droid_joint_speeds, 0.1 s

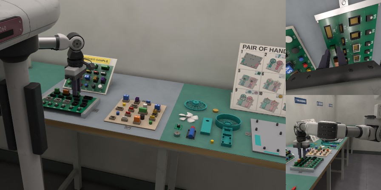R joints -53 97 91 105 83 88 41, 733 6 849, -1 1 -100, -100 4 1, 22. Torso joints 562. Camera -449 -550 1427, 89 19 -41, 23 -97 5

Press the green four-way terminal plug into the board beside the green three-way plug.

[0.00, 0.06, -0.07, -0.01, -0.08, 0.06, 0.01, 0.80, 0.000]
